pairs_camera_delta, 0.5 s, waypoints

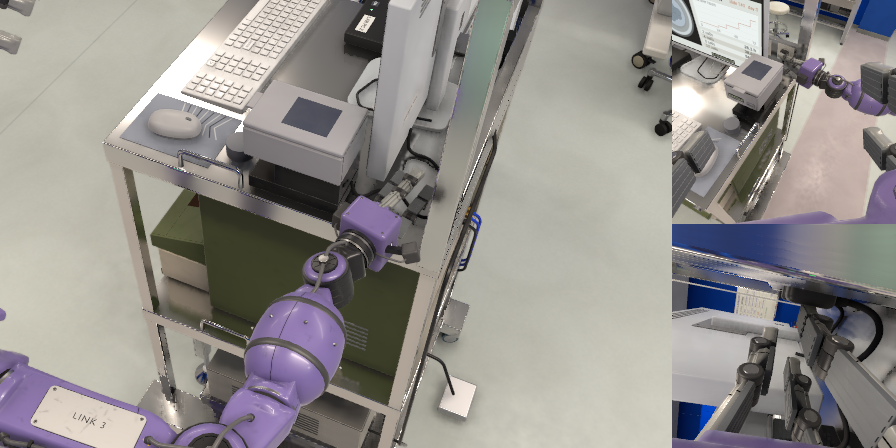R 126 -68 1283, 56 -61 56, -8 64 77, 14. L -395 -281 1022, 86 33 39, 16 55 -82, 128. Camera 1079, 6 -64 -77

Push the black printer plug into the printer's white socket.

R: position x=-3 y=+4 z=-4 rotation rx=-0.3 ry=+2.8 rz=+1.9 grip=-1 | L: position x=+7 y=+3 z=+0 rotation rx=+0.1 ry=-0.2 rz=+0.2
